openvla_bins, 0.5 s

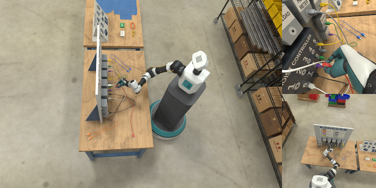R -241 -84 2037, -76 48 43, -12 -76 64, 4, tips 16 32 124, 16 57 126, 6 45 63, -10 43 56, -22 42 51. Base. Camera 1968, 12 -45 -88

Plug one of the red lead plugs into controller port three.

110 129 136 126 131 129 0 128 128 128 129 127 127 128 128 128 128 128 128 128 128 128 128 128 128
